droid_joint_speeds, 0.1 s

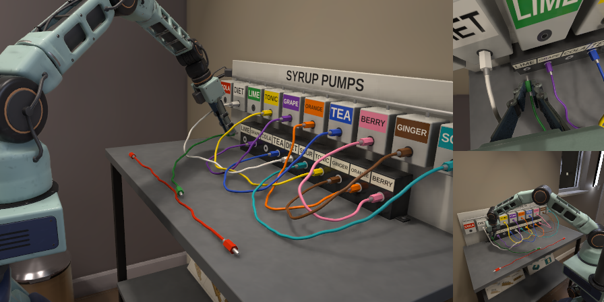R joints -40 50 -4 67 -23 41 52, 668 381 948, 50 0 -86, 0 -100 0, 15. Torso joints 336. Base. Camera 49 -727 1221, 47 84 -27, 88 -48 2

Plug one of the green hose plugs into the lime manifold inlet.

[-0.02, 0.11, -0.04, 0.02, -0.02, -0.12, 0.07, 1.00, 0.000, 0.000, 0.000, 0.00]
